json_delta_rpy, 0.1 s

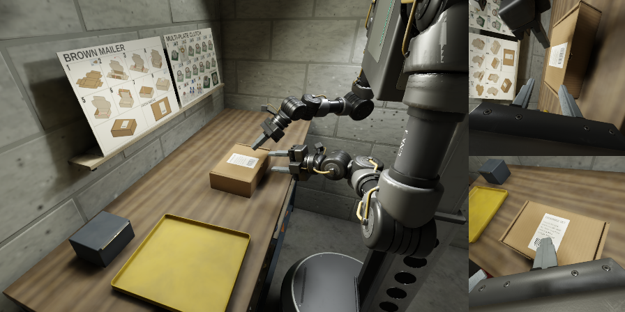R 460 -75 133, 61 39 -69, 53 -85 -2, 0. L 362 32 147, 92 -26 -28, -27 8 -96, 48. Base. Camera 245 743 604, 30 -80 -52, -94 -33 -3

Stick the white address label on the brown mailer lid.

{"right": {"position": {"x": -6.2, "y": -25.5, "z": 6.5}, "rotation": {"roll": 1.0, "pitch": -0.5, "yaw": -4.0}, "grip": 0.36}, "left": {"position": {"x": -0.4, "y": 20.5, "z": 10.6}, "rotation": {"roll": -0.1, "pitch": 0.1, "yaw": 0.0}, "grip": 0.80}}
